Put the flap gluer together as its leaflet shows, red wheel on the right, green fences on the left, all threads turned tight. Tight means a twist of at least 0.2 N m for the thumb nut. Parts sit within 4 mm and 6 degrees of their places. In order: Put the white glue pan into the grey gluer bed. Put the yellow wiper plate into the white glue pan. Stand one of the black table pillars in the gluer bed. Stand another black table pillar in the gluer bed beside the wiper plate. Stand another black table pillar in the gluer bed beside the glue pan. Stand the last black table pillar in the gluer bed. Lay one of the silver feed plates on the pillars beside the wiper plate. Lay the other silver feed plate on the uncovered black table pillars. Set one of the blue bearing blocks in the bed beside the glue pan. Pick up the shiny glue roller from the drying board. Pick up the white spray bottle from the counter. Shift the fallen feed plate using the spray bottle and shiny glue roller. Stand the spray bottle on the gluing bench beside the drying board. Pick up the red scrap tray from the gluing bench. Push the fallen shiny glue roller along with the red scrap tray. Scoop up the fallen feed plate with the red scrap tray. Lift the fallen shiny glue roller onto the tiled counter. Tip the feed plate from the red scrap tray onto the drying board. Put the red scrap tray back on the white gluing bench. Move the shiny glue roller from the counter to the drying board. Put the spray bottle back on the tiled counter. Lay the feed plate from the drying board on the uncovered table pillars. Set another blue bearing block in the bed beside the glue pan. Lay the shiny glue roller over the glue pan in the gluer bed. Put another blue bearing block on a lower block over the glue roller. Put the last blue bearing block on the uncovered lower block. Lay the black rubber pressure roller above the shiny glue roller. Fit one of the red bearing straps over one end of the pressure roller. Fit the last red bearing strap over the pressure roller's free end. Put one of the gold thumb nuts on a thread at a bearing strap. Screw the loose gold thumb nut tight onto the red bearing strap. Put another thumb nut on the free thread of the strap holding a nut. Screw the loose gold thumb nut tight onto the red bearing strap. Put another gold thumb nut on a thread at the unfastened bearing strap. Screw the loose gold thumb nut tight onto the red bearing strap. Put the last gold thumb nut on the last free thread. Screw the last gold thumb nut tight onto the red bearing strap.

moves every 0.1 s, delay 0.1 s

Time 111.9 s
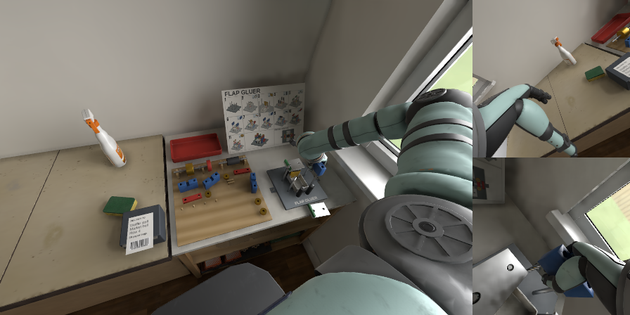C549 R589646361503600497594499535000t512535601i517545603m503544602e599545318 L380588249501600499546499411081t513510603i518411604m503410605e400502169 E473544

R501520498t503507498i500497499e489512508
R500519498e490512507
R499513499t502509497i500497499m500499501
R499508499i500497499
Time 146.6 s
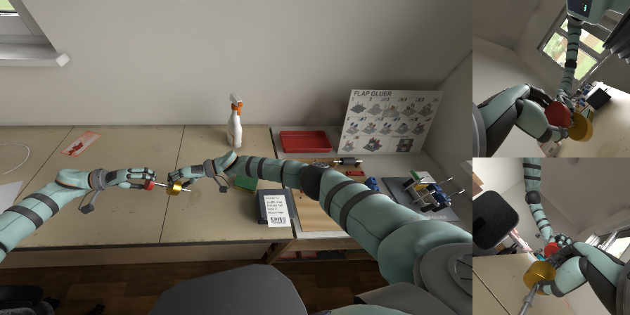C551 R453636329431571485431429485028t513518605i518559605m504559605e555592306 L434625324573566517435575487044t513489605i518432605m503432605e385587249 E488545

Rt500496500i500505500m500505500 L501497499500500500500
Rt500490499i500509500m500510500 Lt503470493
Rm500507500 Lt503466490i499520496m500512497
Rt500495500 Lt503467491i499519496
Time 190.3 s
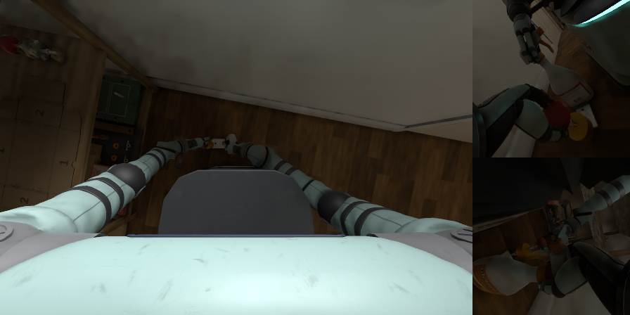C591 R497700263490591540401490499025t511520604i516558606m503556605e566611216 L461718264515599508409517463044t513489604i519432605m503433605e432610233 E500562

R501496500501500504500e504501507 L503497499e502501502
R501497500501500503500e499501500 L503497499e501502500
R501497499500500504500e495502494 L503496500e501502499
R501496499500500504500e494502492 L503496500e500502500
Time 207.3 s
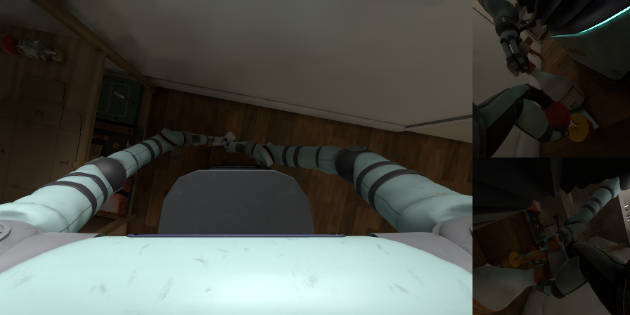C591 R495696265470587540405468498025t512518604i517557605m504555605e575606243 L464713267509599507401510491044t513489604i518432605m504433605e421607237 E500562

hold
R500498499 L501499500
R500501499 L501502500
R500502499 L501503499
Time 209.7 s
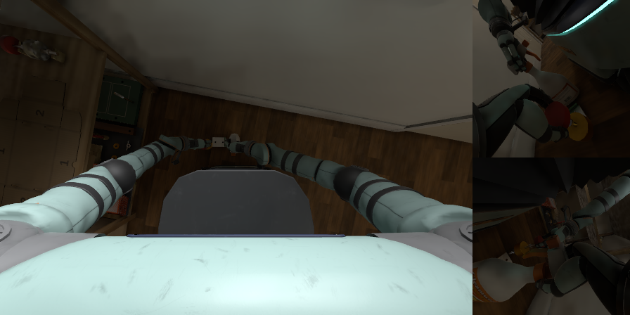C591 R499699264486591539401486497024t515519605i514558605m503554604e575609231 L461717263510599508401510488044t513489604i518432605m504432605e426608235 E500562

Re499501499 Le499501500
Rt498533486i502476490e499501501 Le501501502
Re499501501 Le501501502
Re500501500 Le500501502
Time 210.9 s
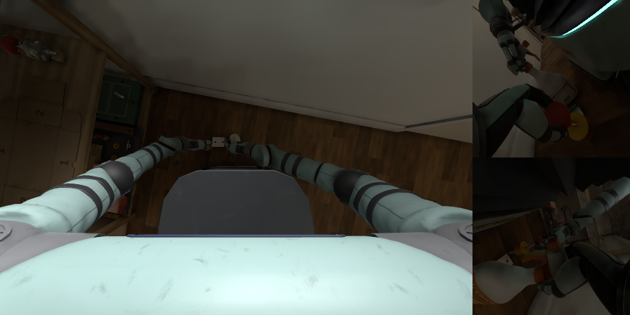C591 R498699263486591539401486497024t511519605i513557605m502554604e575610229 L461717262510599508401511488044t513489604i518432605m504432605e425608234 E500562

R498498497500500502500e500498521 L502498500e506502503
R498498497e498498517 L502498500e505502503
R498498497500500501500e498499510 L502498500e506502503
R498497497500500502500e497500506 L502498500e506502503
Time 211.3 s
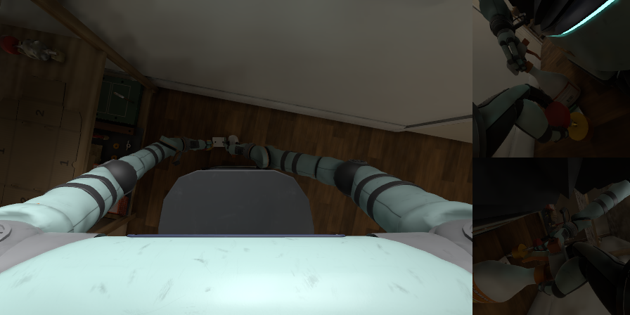C591 R497700262483591539401483497024t510519604i513557605m503554605e575609235 L462718262510599508401511488044t513489604i518432605m504432605e428608235 E500562

R498497497500500502500e497501505 L502498500e505501503
R499497498500500503500e497500508 L502497500e503501502
R500497499500500503500e497499511 L502497500e502501502
R500497499501499503500e497499511 L502497500e502501502
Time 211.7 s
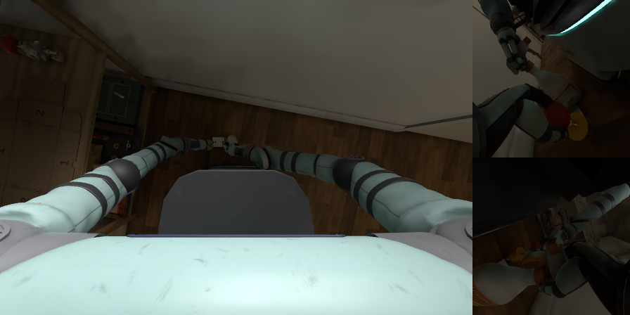C591 R496700261480590539402480497024t509519604i513557605m503554605e574608238 L463718262510599508401511488044t513489604i518432605m504432605e429609236 E500562

R501497499501499504500e497499510 L502497500e501501501
R501496499500499504500 L502497500e501501501
R501496500500499504500 L502497499e501501501
R501497500501499504500 L502496499e502501501
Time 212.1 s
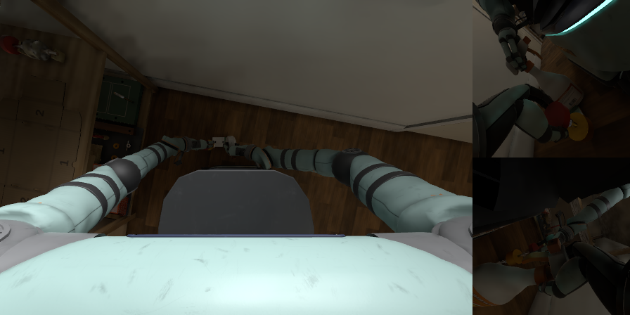C591 R496700261475589539403474496024t508519604i513557605m503555605e573607242 L464718262510599508401510488044t513489604i518432605m504432605e429609236 E500562

R500496500501499504500i503477491 L502496500e502501501
R501496499500499504500 L502497500e502501501
R501496499500499504500 L502497500e500502501
R500495500t507533487 L501494500e495501500
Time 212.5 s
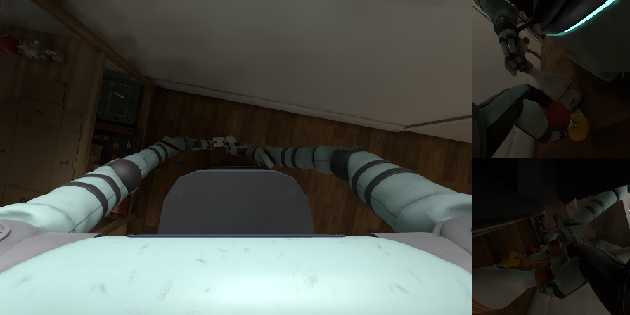C591 R496700261469587539405469495024t506519604i513557605m503556605e571607244 L464719262509599508401510488044t513489604i518432605m504432605e430609236 E500562

R500493500 L500492500e489499498
R500490501 L500491501e488499498
R500490501t509533487m500491496 L500490501e487499498
R500489502 L500489502e487498499
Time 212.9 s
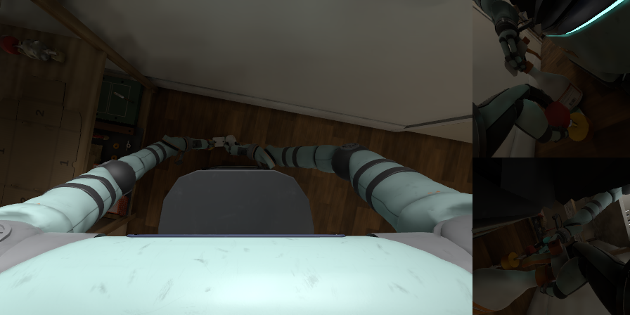C591 R496698261468586539406468494024t505519604i513557605m503556605e573606245 L465717263509599508401510488044t513489604i518432605m504432605e426608235 E500562

R500489503 L500489503e488498501
R501490504t508534487m500493497 L500489504e489498502
R501490504 L500489505e491498503
R500490504m501495498 L500490505e493498504
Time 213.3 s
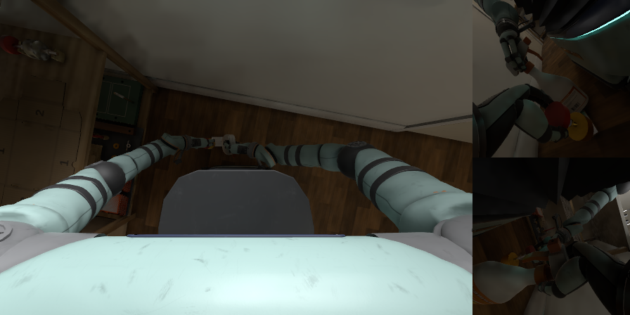C591 R496695263468586539406467494024t510519604i513557605m502554604e575605246 L465713264509599508401510488044t513489604i518432605m504432605e420607234 E500562

R500491505 L500491505e494498504
R501492504 L501492504e495499504
R501493503 L500493503e497499504
L500495502e499500503
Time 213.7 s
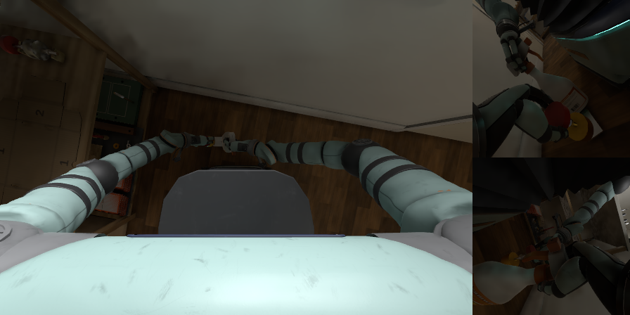C591 R496693265468586539406467494024t510519605i513557605m502554604e577604247 L465711266510599508401511488044t513489604i518432605m504432605e417605235 E500562

R500496500 L500496501e501501502
Rt503534486i504476491 Le501501502
hold
Ri503477491
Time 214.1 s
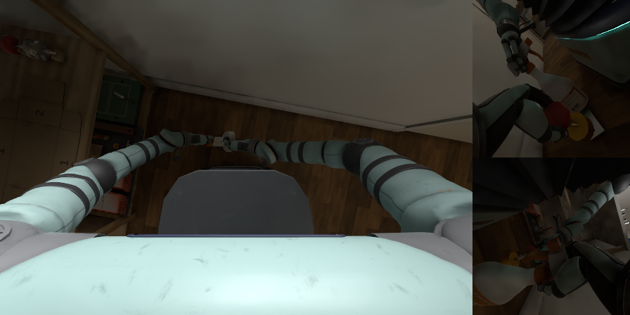C591 R496693266468586539406467494024t510519605i515557605m502555605e578604248 L465710267510599508401511488044t513489604i518432605m504432605e416605236 E500562

Rt505534486i499481493m500492496
Rt508533487i497485495m500490496
Rt510533487i495488496
Rt510533487i496484495m500490496
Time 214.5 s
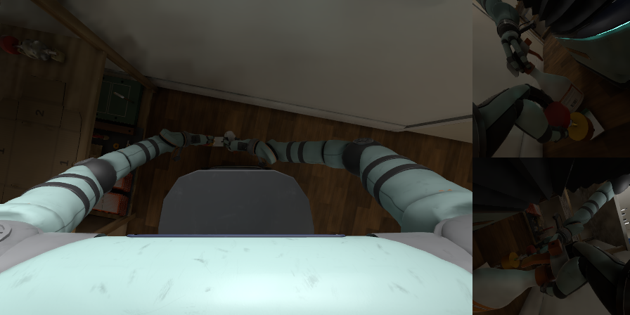C591 R496693266468586539406467494024t506520604i521556605m503556605e577604248 L465710267510599508401511488044t513489604i518432605m504432605e416605236 E500562

Ri497482493
Lt504462488m501514497
R501499497500502500500t506532487i497480493m500492497
R502501494499504500500
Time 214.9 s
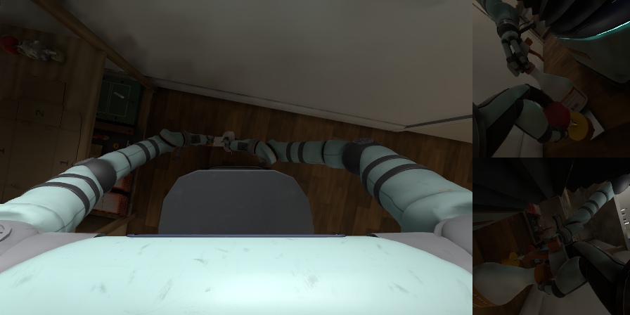C591 R496693266468586539406467494024t510520604i521558606m502556605e577604248 L465710267510599508401511488044t513489604i518432605m504432605e416605236 E500562

R501501493499505500500
R501502493499505500500
R502502493498505500500
R502502493498505501500t507532487i498479492
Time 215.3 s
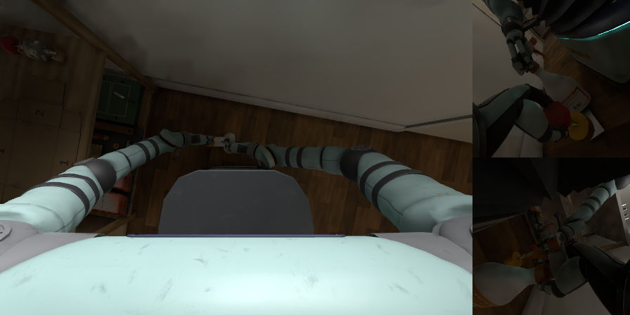C591 R497695263471587539405468501024t511520604i520558606m501556605e577606243 L465710267510599508401511488044t514489604i518432605m504432605e416605236 E500562

R501503494499504501500
R500504496
R501504497500501500500
R501506499
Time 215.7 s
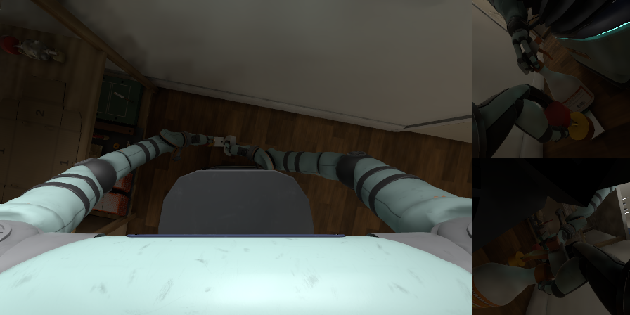C591 R497698262473588539406467507024t510520604i521557605m501555605e575607240 L465710267510599508401511488044t514489604i518432605m504432605e416605236 E500562

R501507501499500500500
R500507502t507531487i495478492m503490496
R500507503498500499500
R500506505
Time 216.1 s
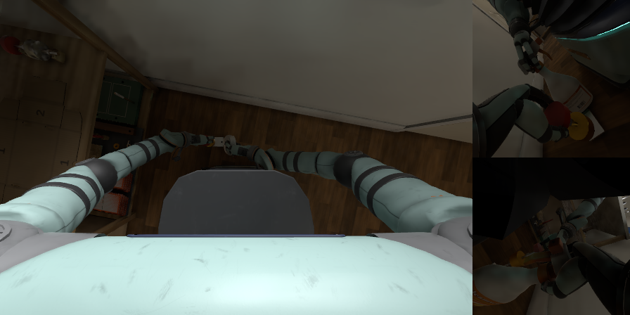C591 R497699262472588539406467508022t505523603i521558605m501556605e574608241 L465710268510599508401511488044t514489604i518432605m504432605e416605237 E500562

R500506506498500499500
R500505505497500500500
R500505505
R500505505498499499500
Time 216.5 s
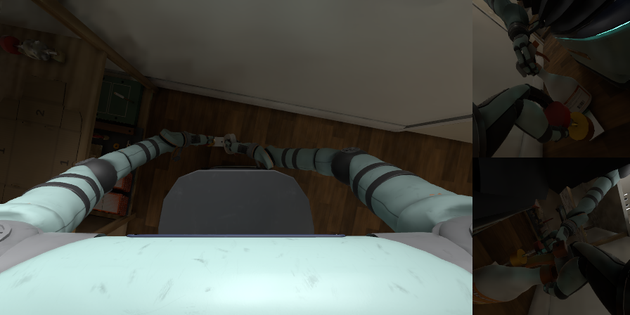C591 R497700264473589536406467509021t502523602i517558605m503557605e572607243 L465710268510599508401511488044t514489604i518432605m504432605e416605237 E500562

R500504504
hold
hold
hold
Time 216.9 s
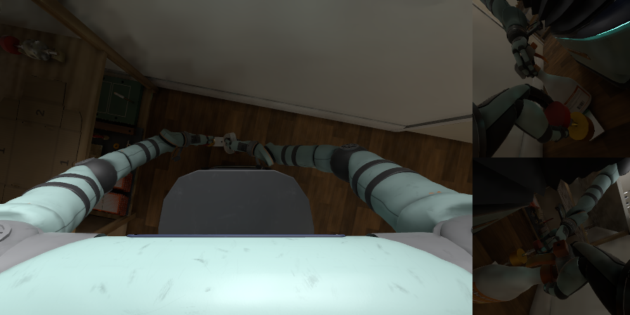C591 R497700266472590535406468508021t502523602i517558605m503556605e571607245 L465710268510599508401511488044t514489604i518432605m504432605e416605237 E500562

hold
Rt509530488m500491497
hold
Rt504531487m501493497
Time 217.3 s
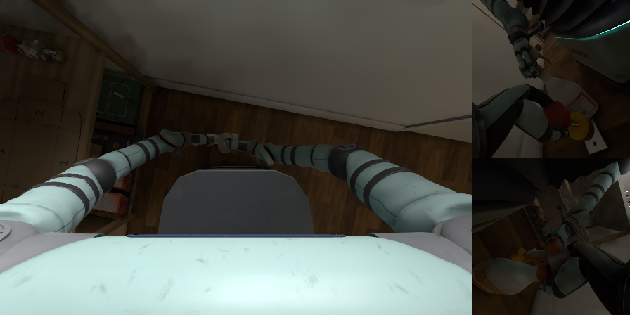C591 R497701265473590534406468509022t508521604i516558605m503554605e570607245 L465710267510599508401511488044t514489604i518432605m504432605e416605236 E500562

hold
hold
R500495499
R500492499t503531487
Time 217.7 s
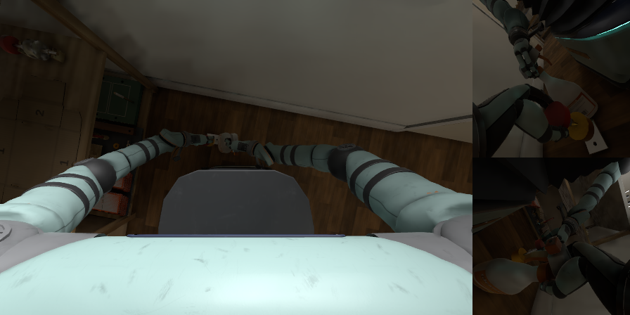C591 R497701265473590534406468509022t508521604i516558605m504555605e570607245 L465710267510599508401511488044t514489604i518432605m504432605e416605236 E500562

R501491499
R500491499500500499500
R500492499500501497500t512528490m500489495
R500493499500500496500 Lt502462487
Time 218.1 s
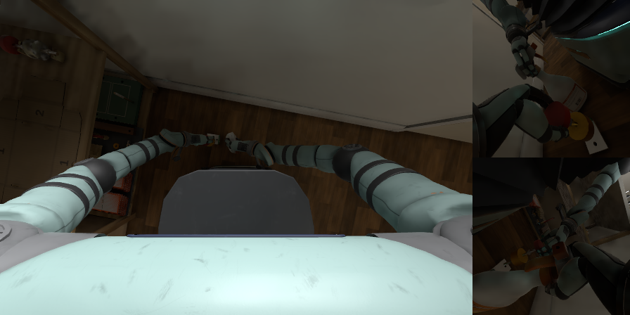C591 R498699265474590534405470509020t499523602i517556605m504556605e573606244 L465710267510599508401511488044t514489604i518432605m504432605e416605236 E500562

R501494499500500495500
R501495499500500495500
R501495499500500495500
R500494499501500496500t511530488m500491496
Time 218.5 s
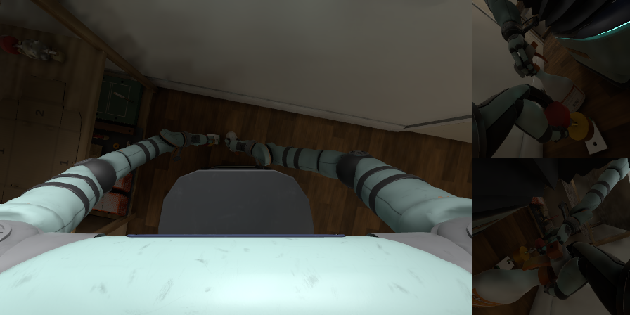C591 R498698265481592534403477509021t501522602i517556605m504556605e576607240 L465710267510599508401511488044t513489604i518432605m504432606e416605236 E500562

R499493500501500497500e501502494
R500494500501500495500e501498513
R501496499501500494500e500496521
R502497499500500494500e499495522
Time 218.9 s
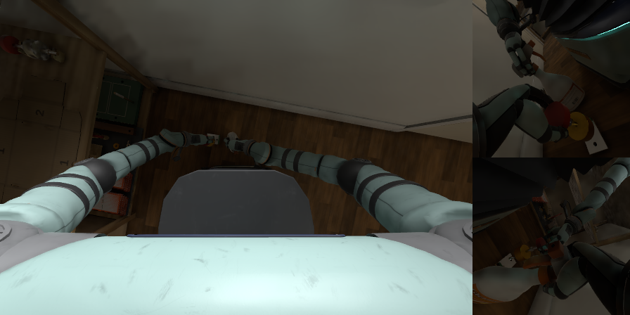C591 R498697265487593534402483509022t503522603i517557605m504556605e577608237 L465710267510599508401511488044t513489604i518432605m504432606e416605236 E500562

R502497499
hold
hold
hold
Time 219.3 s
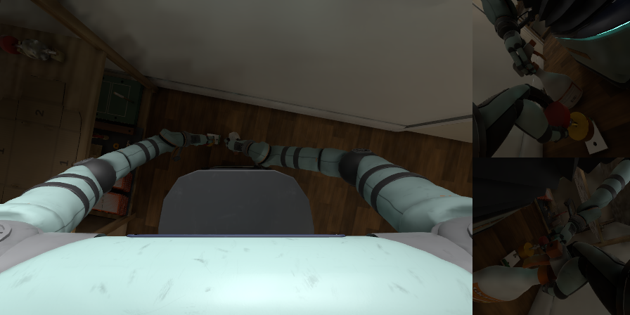C591 R499697265492594534401488509022t503522603i517557605m504555605e577606242 L465710267510599508401511488044t513489604i518432605m504432606e416605236 E500562

hold
hold
R501497499500500499500
hold
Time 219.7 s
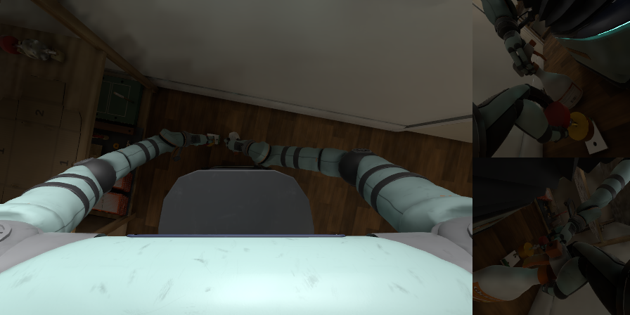C591 R499697265492594534401488509022t503522603i517557605m504555605e577606242 L465710267510599508401511488044t513489604i518432605m504432606e416605236 E500562

hold
hold
R500499499
R500501499t508530488i500479492m500492497
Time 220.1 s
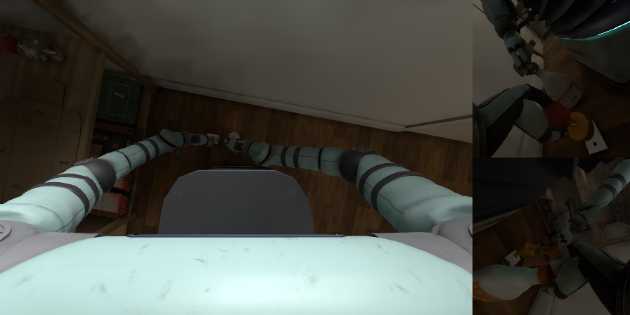C591 R499697265493594534401489509022t503522603i517557605m504555605e577606242 L465710267510599508401511488044t513489604i518432605m504432606e416605236 E500562

R500501500
R499501500
R500502499
R500502499
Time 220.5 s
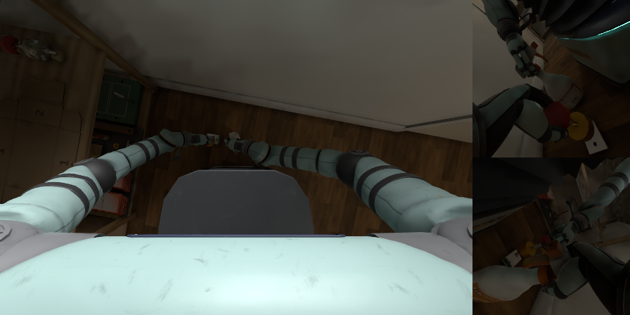C591 R499699265493594534401489509022t503522603i518557605m503555605e575607240 L465710267510599508401511488044t513489604i518432605m504432606e416605236 E500562

R500502499
R500501499
R501500501
R502499503
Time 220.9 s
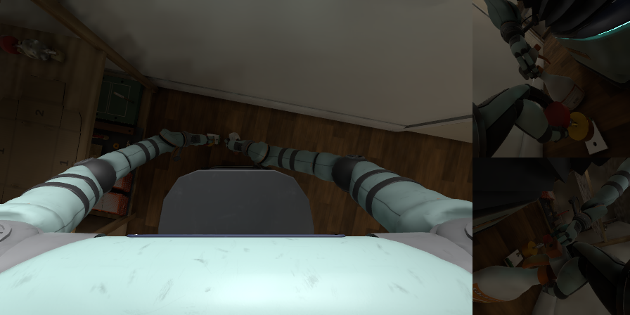C591 R498701265493594534401489509021t503522603i518557605m503555605e573608238 L465710267510599508401511488044t513489604i518432605m504432606e416605236 E500562

R502499503
R501498503e497501499
R501498503e497501499
R502499502e497502499
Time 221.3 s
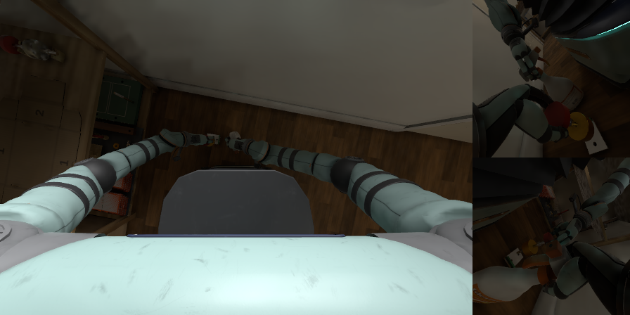C591 R499702267493594534401489509021t503522603i518557605m503555605e572609237 L465710267510599508401511488044t513489604i518432605m504432606e416605236 E500562

R502499502e497502499
R501498502e497502500
R501497502e498501501
Re499501501
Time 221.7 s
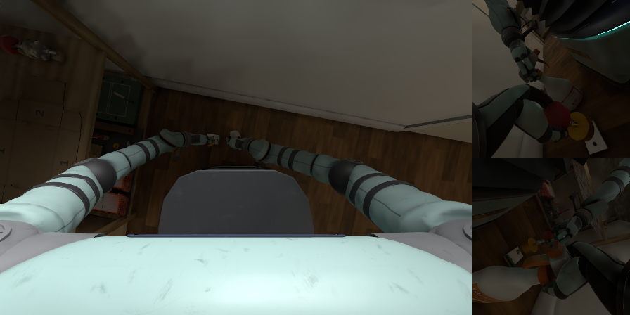C591 R500703268493594534401489509021t503522603i518557605m503555605e572609236 L465710267510599508401511488044t513489604i518432605m504432606e416605236 E500562

Re499501502
Re499501502
Rt508530488e499501502
Re499502502
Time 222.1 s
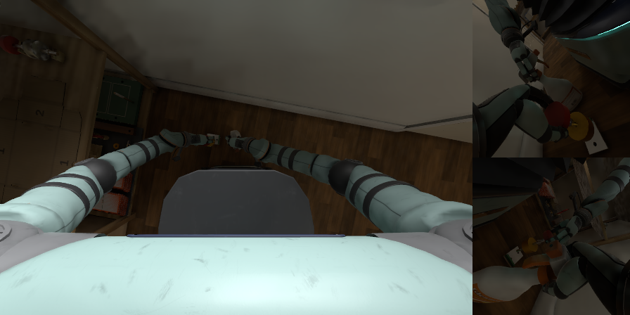C591 R500703268493594534401489509021t503522603i518557605m503555605e572609235 L465710267510599508401511488044t513489604i518432605m504432606e416605236 E500562

Re499502502
Re499501503 Lt504463488m501514496
Re498500503
Re498500502
